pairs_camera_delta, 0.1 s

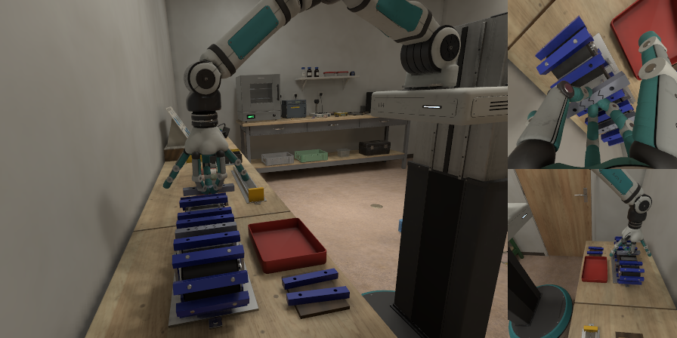R -109 43 682, 1 95 31, 25 29 -92, 14, tips 0 -14 145, 98 -32 141, 8 14 146, -9 14 145, -100 -33 140. Base. Camera 407, -4 -96 -26

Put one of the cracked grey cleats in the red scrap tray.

position x=+33 y=-9 z=+6 rotation rx=+6.3 ry=-6.4 rz=+1.4 grip=-14 thumb thumb_x=+0 thumb_y=+26 thumb_z=-20 index index_x=-7 index_y=+2 index_z=+4 middle middle_x=-14 middle_y=-23 middle_z=-18 ring ring_x=+14 ring_y=-22 ring_z=-18 little little_x=+1 little_y=+1 little_z=+0 | base forward=+0 left=+0 turn_left=+0.0
